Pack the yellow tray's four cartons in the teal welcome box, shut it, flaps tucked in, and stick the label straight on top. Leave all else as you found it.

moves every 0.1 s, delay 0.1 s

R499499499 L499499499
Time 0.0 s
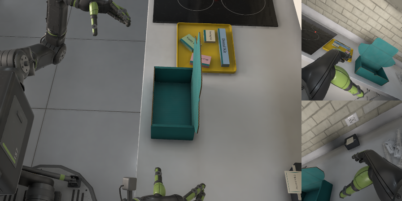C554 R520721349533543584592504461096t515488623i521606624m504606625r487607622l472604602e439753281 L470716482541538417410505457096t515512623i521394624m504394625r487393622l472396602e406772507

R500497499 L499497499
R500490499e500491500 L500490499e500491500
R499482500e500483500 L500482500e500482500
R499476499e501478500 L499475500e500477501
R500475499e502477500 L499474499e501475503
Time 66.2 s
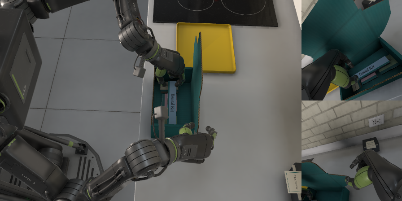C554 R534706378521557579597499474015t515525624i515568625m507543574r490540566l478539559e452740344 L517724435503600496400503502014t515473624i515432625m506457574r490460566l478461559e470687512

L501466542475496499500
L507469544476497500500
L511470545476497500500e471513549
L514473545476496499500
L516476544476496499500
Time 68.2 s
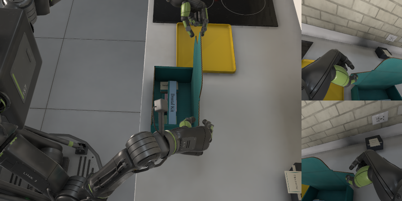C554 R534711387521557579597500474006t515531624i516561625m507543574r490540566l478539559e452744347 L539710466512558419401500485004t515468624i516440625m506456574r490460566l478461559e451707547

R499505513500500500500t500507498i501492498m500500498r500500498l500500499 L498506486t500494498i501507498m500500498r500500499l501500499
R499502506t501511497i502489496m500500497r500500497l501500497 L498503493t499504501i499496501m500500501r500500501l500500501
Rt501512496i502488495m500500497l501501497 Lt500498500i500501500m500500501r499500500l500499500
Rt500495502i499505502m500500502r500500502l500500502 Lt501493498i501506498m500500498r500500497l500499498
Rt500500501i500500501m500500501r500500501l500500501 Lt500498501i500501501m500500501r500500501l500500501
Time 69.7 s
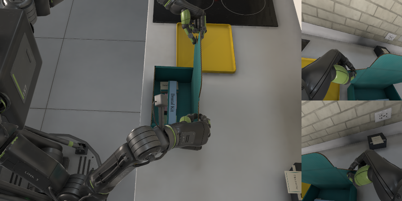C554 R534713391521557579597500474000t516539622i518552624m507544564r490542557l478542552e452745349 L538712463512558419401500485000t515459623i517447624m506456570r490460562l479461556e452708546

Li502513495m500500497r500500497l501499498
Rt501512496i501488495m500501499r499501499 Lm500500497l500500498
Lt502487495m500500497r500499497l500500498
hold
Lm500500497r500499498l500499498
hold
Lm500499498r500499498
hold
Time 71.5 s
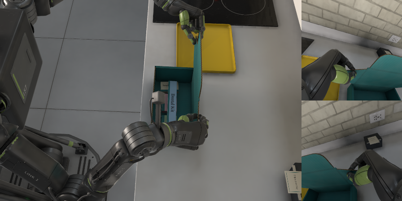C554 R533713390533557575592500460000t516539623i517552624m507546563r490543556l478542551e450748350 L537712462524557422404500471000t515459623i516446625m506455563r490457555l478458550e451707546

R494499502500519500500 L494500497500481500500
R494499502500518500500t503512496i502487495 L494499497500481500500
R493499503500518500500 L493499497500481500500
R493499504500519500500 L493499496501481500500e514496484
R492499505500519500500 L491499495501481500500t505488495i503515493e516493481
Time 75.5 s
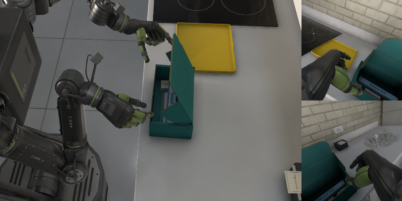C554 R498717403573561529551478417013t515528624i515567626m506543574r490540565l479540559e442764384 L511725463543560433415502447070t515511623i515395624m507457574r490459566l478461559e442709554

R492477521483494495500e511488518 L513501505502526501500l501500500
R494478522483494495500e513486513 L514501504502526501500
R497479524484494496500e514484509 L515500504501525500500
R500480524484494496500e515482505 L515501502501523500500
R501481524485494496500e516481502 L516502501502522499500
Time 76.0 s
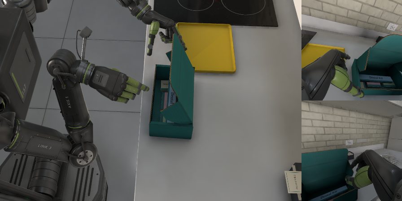C554 R495705416576563518557450435013t515528624i515567626m506543574r490540566l479540559e450755391 L518726466508563423400502492071t515512623i515395624m507457574r490459566l479461559e438706556

R503482525485494496500e518478498 L516504498503523500500
R505482526484494496500e520474495 L517505496503525500500
R508483527483494496500e522470491 L520508493502526500500
R510484528483493495500e521466490 L522511491502525500500
R513485528484493495500e520464488 L520510491502523499500
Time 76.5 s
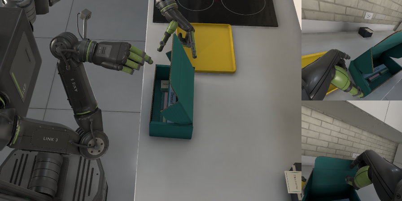C554 R499696430579561506558429460013t515528624i515567626m506543574r490540566l479540559e461740388 L527730465474566429407501536071t515512623i515395624m507457574r490459566l479461559e454711543

R515486528484494496500e518462489 L517509492501519499500
R515486528484494496500e515460492 L510505495501512500500
R515486527484493496500e512461492
R512489523487494497500e509466493
R509492517491495497500e506472494
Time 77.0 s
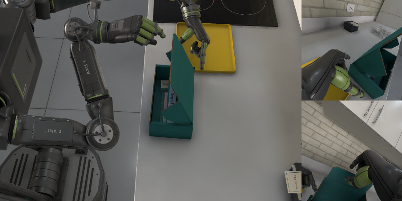C554 R508689445583555496555417491013t515528624i515567626m506543574r490540566l479540559e469719384 L533733462458567439418501557071t515512623i515395624m507457574r490459566l479461559e463712531

R505495509495497498500e503484496
Re501493498
hold
hold
hold
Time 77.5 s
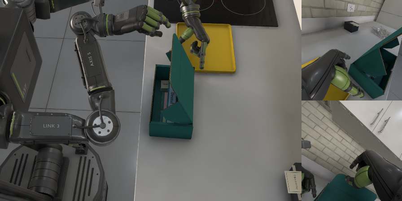C554 R510687448584553495553415498013t515528624i515567626m506543574r490540566l479540559e469714383 L533733463458567438418501557071t515512623i515395624m507457574r490459566l479461559e463712531

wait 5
Li502500500m499500508r500501503l500500501
Li504500500m498494526r500503518l502504509
Li505499500m498462546r498482546l500495533
Li504497499m495440539r495451552l495465547
Lm499449519r498438533l490437531
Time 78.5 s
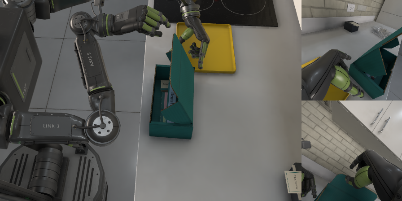C554 R510687448584553495553415498013t515528624i515567626m506543574r490540566l479540559e469714383 L533733463458567438418501557081t515512623i519398625m502435616r489453603l479462585e463712531

Lm502474503r500453508l493445508
Lm502491500l498472495
Lm501496500r500491498l501491496
Ll500495497
hold
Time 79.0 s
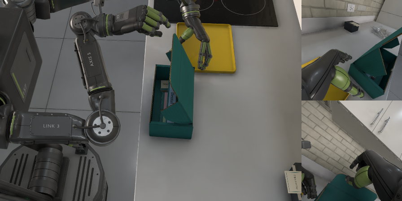C554 R510687448584553495553415498013t515528624i515567626m506543574r490540566l479540559e469714383 L533733463458567438418501557096t515512623i521398626m504394626r487394622l472399604e463712531

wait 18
Ll500498499
hold
hold
hold
hold
hold
hold
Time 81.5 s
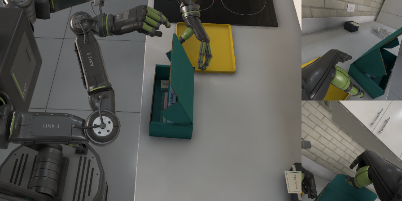C554 R510687448584553495553415498013t515528624i515567626m506543574r490540566l479540559e469714383 L533733463458567438418501557096t515512623i521397625m504394626r487393622l472396602e463712531

hold
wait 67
R507503500500501503500i500498499e501495499 L498507490500501500500
R515507501500502505500e501492499 L498515481500502500500
R517512500500502503500t500507498i501492498r500500499e500498499 L497517478500503500500
R515514499501502501500t500503500i500498500r500499500e499506499 L497512481
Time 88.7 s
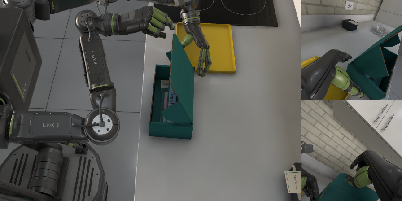C554 R516691449582557493557418496009t515529624i515563625m506543574r490540566l479540559e470713382 L532738457456567439419501559096t515512623i521397625m504394626r487393622l472396602e464715528

R510517499500501499500t501511498i501491498m500500499r500500499l500500499e499509497 L493509485
R506515499500500498500t500499501i500502501m500500501r500500501l500499501 L490503489
R502509499t501507498i501492498m500500499r500500499l500500499 L492501494
R500502499t499495501i499504501m500500501r500500501l500500501
Ri499504501
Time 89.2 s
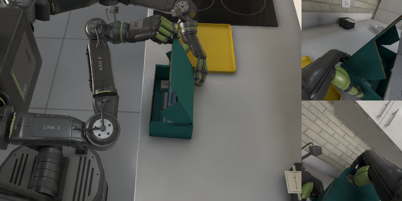C554 R520697448583556493556417495000t516536623i516558624m506543574r490540566l478539559e469716381 L530741452456567440420501559096t515512623i521396625m504394626r487393622l472396602e464717528

Rt499500502
Rt500503501
Rt500505500
Rt500506499
Rt500505500
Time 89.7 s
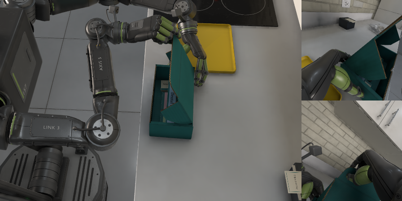C554 R520697448582556493556417495001t515537624i515562625m506543575r490540567l478539560e469716381 L530741452456567440420501559096t515512623i521396625m504394626r487393622l472396602e464717528

Rt500504500
Rt500504500
Rt500503499i500497500r500500499
Rt501513495i502486496m500500497r500500497l501500498
Rt503524489i505475490l501500497
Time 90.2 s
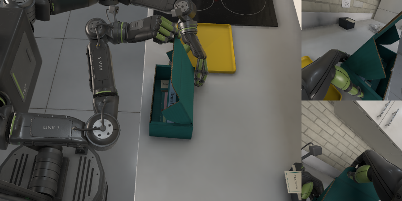C554 R520697448582556493556417495000t515543624i516560625m506543574r490540565l478539559e469716381 L530741452456567440420501559096t515512623i521396625m504394626r487393622l472396602e464717528

Rt504530484i506470485m500500497r500500497
Ri506472486m500500497r500500497l501500497
Rt504529484m500500497r500500497
Rm500500497r500500497l501500498
Rm500500497r500500497l500500498
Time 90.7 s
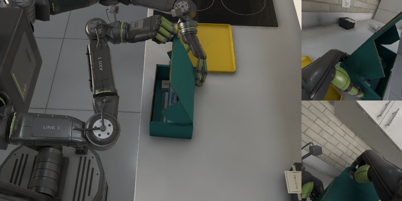C554 R520697448582556493556417495000t515545623i516558624m507544569r490540561l479539555e469716381 L530741452456567440420501559096t515512623i521396625m504394626r487393622l472396602e464717528

hold
Rm500500497r500501497l500501498
hold
Rm500500497l500501498
hold
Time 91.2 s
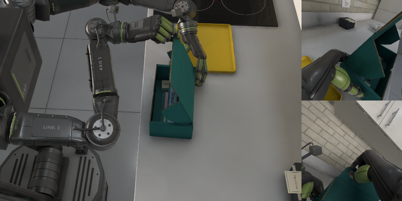C554 R520697448582556493556417495000t515545623i516558624m507544565r490541557l479541552e469716381 L530741452456567440420501559096t515512623i521396625m504394626r487393622l472396602e464717528

Rm500501498r500501499l500501499
hold
hold
Rr499502499
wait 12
R497500499499500492500
R495502499499500484500
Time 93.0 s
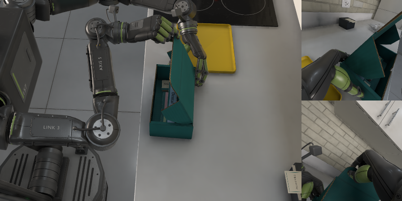C554 R519697448585553492553415496000t515545623i516558624m507545563r490543556l478542551e469717380 L530741452456567440420501559096t515512623i521396625m504394626r487393622l472396602e464717528

R494504499499500481500
R494504499499500481500
R493505500498500481500e499504494
R492507500498500480500e499504495 Li500498500
R490509499499500480500
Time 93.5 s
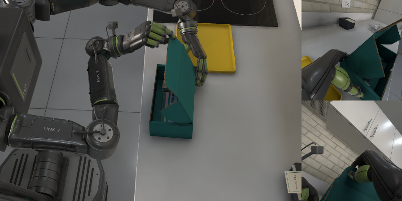C554 R517699449598520491520402499000t515545623i516558624m507545563r490543556l478542551e468720377 L530741452456567440420501559096t515512623i521394624m504394626r487393622l472396602e464717528

R489512499499500481500e496516498
R489517499499500483500e493525499
R489522499499500487500e491529500 Li500501501
R493526499499500492500t505527485i506471485e490529500
R498528499 Li500502501
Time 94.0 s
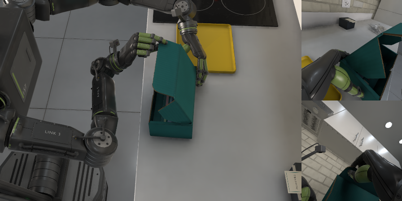C554 R512708449599494492494400501000t515547622i516558625m507545563r490543556l478542551e465733376 L530741452456567440420501559096t515512623i521393624m504394626r487393622l472396602e464717528

R503528498
R505524498t503520490i504478490
R503512499t501508497i501493498 Li500502501
R499499499500501501500t500500499i500502500
R494495500t500499499i499504500e498504500 Li501502501
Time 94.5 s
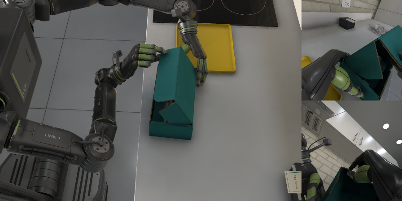C554 R513715449599492491492400501000t516544623i516559624m507545563r490543556l478542551e463737377 L530741452456567440419501559096t515512623i521393624m504394626r487393622l472396602e464717528

R489494500t500497499i499505500e495510500
R484495499t499482501i499511500m500499505r500498504l500500503e495510500 Li501503501
R480495499i499511500m500499506r500499504l500499503e496507501
R476495500500499501500t500487501i500509500m500500506r500498507l501498506e493513501 Li499500500
R473494501501498502500t500493501i500506500m499500506l500499503e491515502
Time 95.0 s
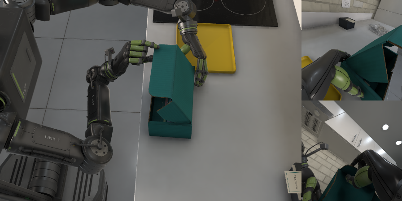C554 R504713450599493492493400501018t515528624i515576625m507544569r490541561l478540555e460743377 L530741452456567440420501559096t515512623i521396625m504394626r487393622l472396602e464717528

R475492500501495507500m499500505r500500503l500500503
R480490500501491511500i500501500r500500502l500500502 Li500499500
R486491499502489512500t500499500i500496500m500500502r500500502
R490492498502490511500i500492500r500500502 L499499499
R494495498501494507500i500492500l501500501
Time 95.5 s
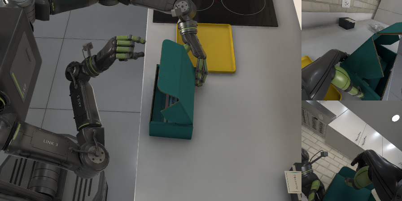C554 R494710451599512507512401499021t515524624i515575625m506544574r490541565l478540558e458745374 L530741452456567440420501559096t515512623i521395624m504394626r487393622l472396602e464716528

Rr500500501
Rl501499501
hold
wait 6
Li500498499
hold
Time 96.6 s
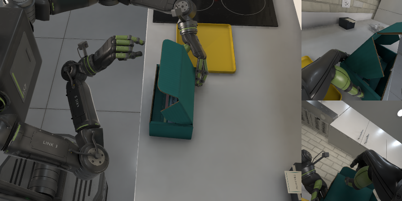C554 R494710451599514509514401499019t515523624i515571625m506544574r490540566l479539560e458745374 L530741452456567440420501559096t515512623i521395625m504394626r487393622l472396602e464716528

hold
Li501497499
Li501496499
hold
Li500499500
R501494499500500501500t500492500i500507500
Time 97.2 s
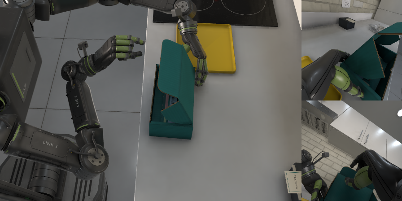C554 R494710451599514509514401499019t515523624i515571625m506544574r490540566l479539560e458745374 L530741452456567440420501559096t515512623i522393624m504394626r487393622l472396602e464716528

R507481499500500505500
R512469498501500509500i500506500e511483509
R514463498501500510500e513477512 Li500499500
R516462498501501511500e512478513
R518462498501501511500e510477515
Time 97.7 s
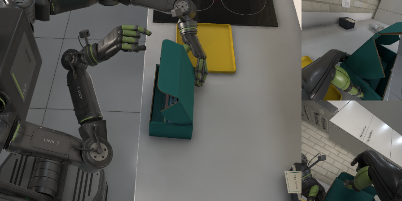C554 R500697451596527509527404498030t515516624i515578625m506544574r490540566l479539560e463737379 L530741452456567440420501559096t515512623i521394624m504394626r487393622l472396602e464717528

R519466498501500513500e510474513
R521474497502500516500e512466507
R524483496502500518500e512462499
R526491496502500518500e508469499
R526499496502500518500e505476497
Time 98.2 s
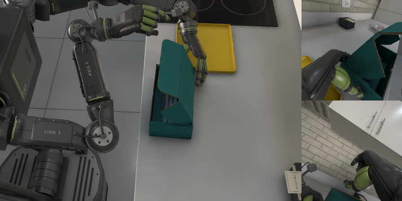C554 R512685450584553509554416495031t515516624i515578625m506544574r490540566l479539560e469719382 L530741452456567440420501559096t515512623i522394624m504394626r487393622l472396602e464717528

R525510497501500518500e503484496
R519518497501500516500
R506521498502500512500
R494522499501500508500
R486521500500500505500
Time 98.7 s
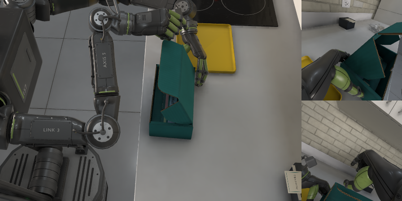C554 R520693449566574511575435493031t515516624i515578625m506544574r490540566l479539560e469718382 L530741452456567440420501559096t515512623i522394624m504394626r487393622l472396602e464717528

R484521501500500503500
R484522501t500498500
R487524500500500502500t500496500
R491526500
R496527499t500493501e495516492
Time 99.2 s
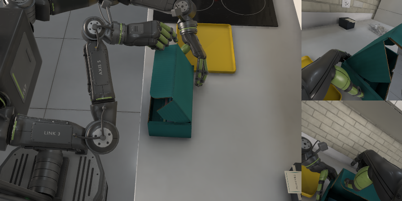C554 R513706450562578511578438493028t515518624i515578625m506544574r490540566l479539560e467727381 L530741452456567440420501559096t515512623i522394624m504394626r487393622l472396602e464717528

R502526498t500498500e495514490
R507526498e495514491
R514526497500500502500t500502500i500496500
R517523497500500504500t500501500i500492500
R511515498i501491500 L500500499500501500500i500503501
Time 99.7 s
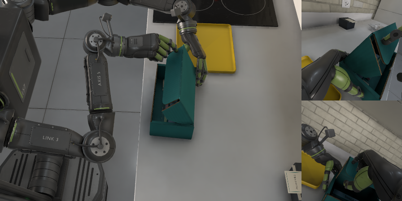C554 R515718449563577512578438493033t515515624i515582625m506544574r490540566l479539560e464733377 L530741452457567439419501559096t515512623i521391623m504394626r487393622l472396602e464717528

Ri500495500 L498499499i500504502
R499499498 Li500504502
hold
Ri500502500 Li500504501
Ri500503501
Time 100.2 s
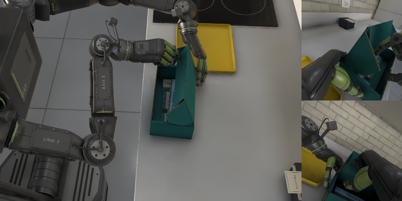C554 R517720449561578512579439493029t515515624i515574625m506544574r490540566l479539560e464734377 L530741452456567440420501560096t515512623i521394624m504394626r487393622l472396602e464717528

Ri500504501 Li500503501
hold
Ri499503500
Ri499503500 Li500504501
Ri499503500
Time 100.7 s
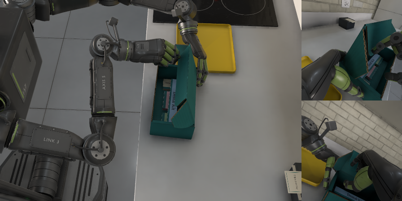C554 R517720449561578512579440493030t515515624i515577626m506544574r490540566l479539560e464734377 L530741452456567440420501560096t515512623i521393624m504394626r487393622l472396602e464717528

Ri499503500 Li500504501
Li500505501
Li501506502
Li500508503
Li500509503
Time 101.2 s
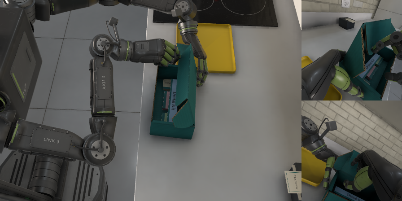C554 R517720449561578512579440493031t515515624i515578626m506544574r490540566l479539560e464734377 L530741452456567440420501560096t515512623i521394624m504394626r487393622l472396602e464717528

Li500510503
Li500510502
hold
Li500509502
Li500509502
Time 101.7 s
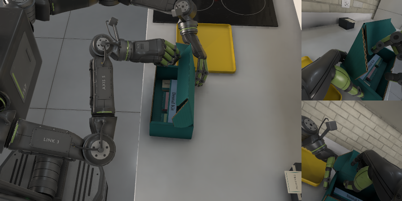C554 R517720449561578512579439493031t515515624i515579626m506544574r490540566l479539560e464734377 L530741452456567440420501560096t515512623i521399625m504394626r487393622l472396602e464717528

Li500510503
hold
Li500509502
hold
Ri500501499 Li500505501
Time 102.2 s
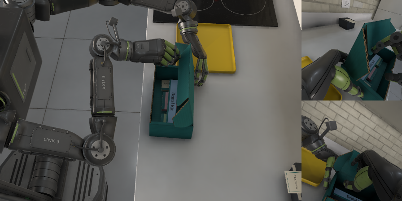C554 R517720449561578512579439493031t515515624i515579626m506544574r490540566l479539560e464734377 L530741452456567439420501560096t515512623i521402626m504394626r487393622l472396602e464717528

Li499504501
Li499504500
Li499503500
Ri500502501
hold
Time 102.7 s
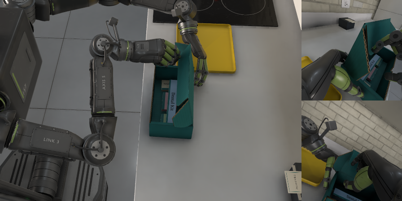C554 R517720449561578512579440493031t515515624i515579624m506544574r490540566l479539560e464734377 L530741452456567440420501560096t515512623i521401626m504394626r487393622l472396602e464717528

hold
Ri499500500 Li500505501
hold
Li500506502
Li500507502
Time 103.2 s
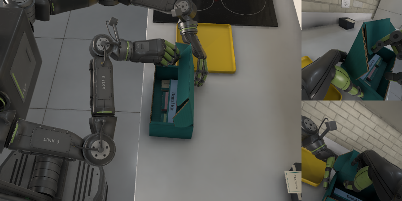C554 R517720449561578512579439493031t515515624i515579625m506544574r490540566l479539560e464734377 L530741452456567440420501560096t515512623i521400626m504394626r487393622l472396602e464717528

hold
Ri500500501
Li500506501
hold
Li500505501
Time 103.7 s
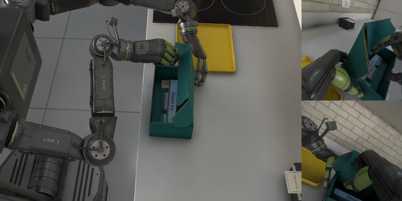C554 R517720449561578512579439493031t515515624i515578626m506544574r490540566l479539560e464734377 L530741452456567440420501560096t515512623i521401626m504394626r487393622l472396602e464717528

Ri500501500
hold
hold
Ri500501499
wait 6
Ri500502501
hold
hold
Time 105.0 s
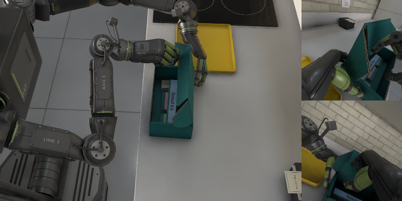C554 R517720449561578512579440493031t515515624i515578626m506544574r490540566l479539560e464734377 L530741452456567440420501560096t515512623i521401626m504394626r487393622l472396602e464717528

Li500505501
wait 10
Li499505501
hold
Ri499501499
Li500505501
hold
Ri500501500 Li500505501
hold
Ri500501501
Li500506501
hold
